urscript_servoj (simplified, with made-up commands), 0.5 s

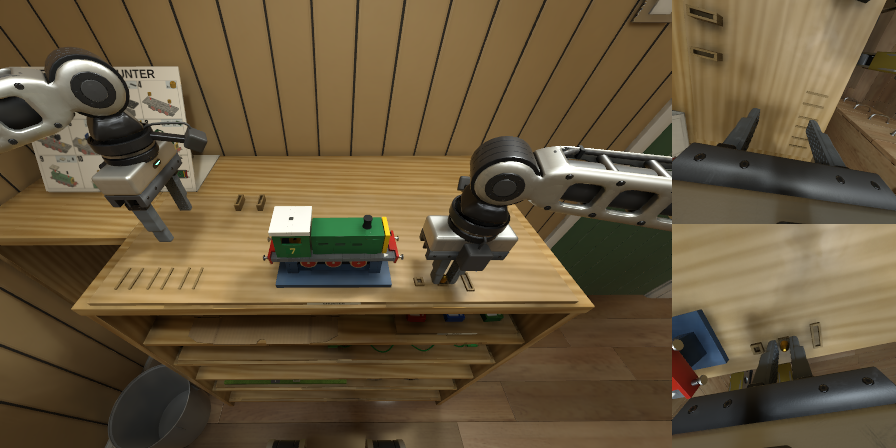R joints 85 53 -91 123 85 -87 -110, 361 -185 30, 0 0 -100, 0 -100 0, 17. L joints 89 60 -82 106 92 -97 -43, 428 276 100, 0 0 -100, -100 -1 0, 65. Torso joints 399. Base. Head 0 45. Camera 121 0 394, 71 0 -71, 0 -100 0
right: servoj([1.4847, 0.9296, -1.5965, 2.1445, 1.4774, -1.5180, -1.9201])
right: rq_move(215)
left: servoj([1.5563, 1.0424, -1.4306, 1.8530, 1.5985, -1.6972, -0.7470])
left: rq_move(103)
set_torso([0.399])
set_base([0.000, 0.000, 0.0000])
set_head([0.0005, 0.7853])

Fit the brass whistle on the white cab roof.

right: servoj([1.5100, 0.9245, -1.5739, 2.1484, 1.5130, -1.5464, -1.9134])
right: rq_move(237)
set_base([0.000, 0.000, 0.0002])
